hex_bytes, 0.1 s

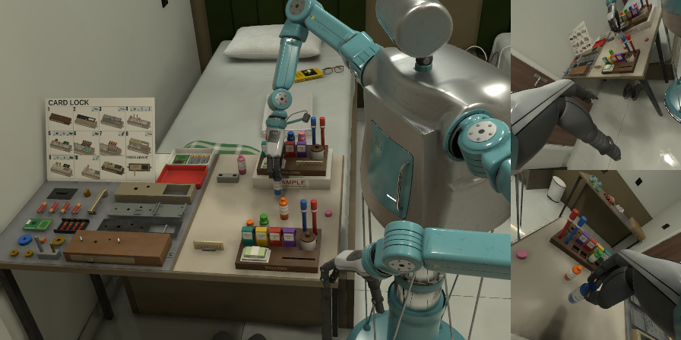R -16 924 1361, -3 100 0, -32 -1 -95, 15, tips 15 31 124, 24 61 126, 6 60 126. L 125 810 743, 0 100 0, 72 0 -69, 96, tips 15 12 123, 21 -106 124, 4 -106 125. Base. Camera 1854, -5 55 83, 100 9 0

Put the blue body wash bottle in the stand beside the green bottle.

7B88707BE7F47F0727FFF800800800800800800800800800800800800800800800000800800800800800800800800800800800800
